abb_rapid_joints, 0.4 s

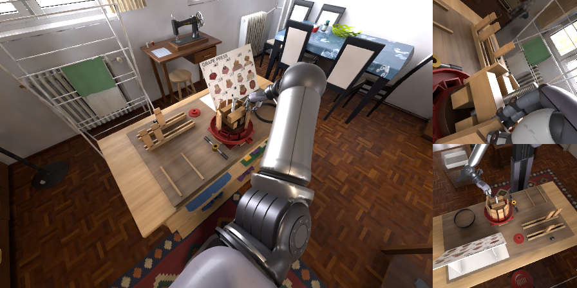R joints 141 54 -47 61 54 -69 -126, 387 -580 194, 19 -1 -98, 85 50 16, 4, tips 12 30 104, 19 47 106, 5 47 105, -8 31 53. Torso joints 820. Base. Head -46 53. Camera 102 -56 684, 42 -43 -80, -72 -70 0
MoveAbsJ [140.6,53.8,-47.3,61.4,54.3,-68.5,-125.6], vmax, fine, tool0;
g_MoveTo 4.3;
Set_thumb [12.3,30.3,104.4];
Set_index [19.3,47.0,105.6];
Set_middle [5.3,47.5,105.0];
Set_ring [-7.8,30.7,52.9];
Set_torso [819.9];
Set_base [0.0,0.0,0.0];
Set_head [-45.7,53.0];

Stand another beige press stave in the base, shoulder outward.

MoveAbsJ [136.8,53.9,-44.4,59.4,53.5,-67.7,-123.9], vmax, fine, tool0;
g_MoveTo 0.0;
Set_thumb [14.3,43.5,100.3];
Set_index [18.7,40.7,103.0];
Set_middle [5.1,41.8,102.6];
Set_ring [-7.9,31.1,52.2];
Set_base [0.0,0.1,0.0];
